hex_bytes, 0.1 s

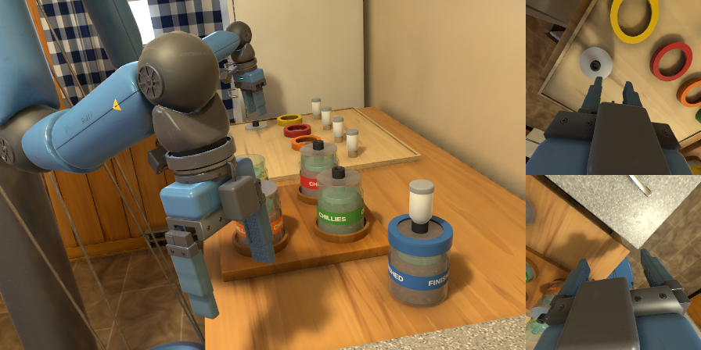R -59 285 393, 12 99 -8, -57 0 -82, 94. L -54 332 1286, 12 99 8, 62 -1 -78, 40. Base. Camera 410, -4 39 92, 99 10 0

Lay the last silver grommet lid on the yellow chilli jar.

80080080080080080000083478C83E8017F17B1940800800800
